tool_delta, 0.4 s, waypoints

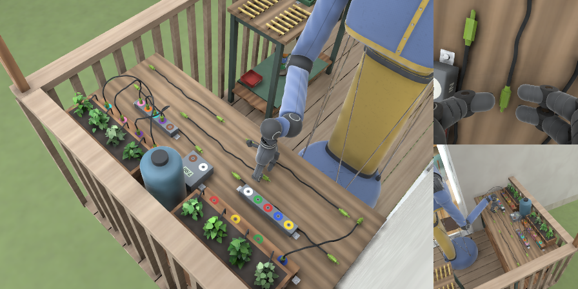R 186 1340 817, -1 100 -7, 54 6 84, 27, tips 0 -26 159, 15 24 160, -15 24 160. Base. Camera 2195, 0 81 58, 100 0 0

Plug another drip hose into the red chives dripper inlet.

R498501537493500501499t500500500i500500500m500500500 B500500500
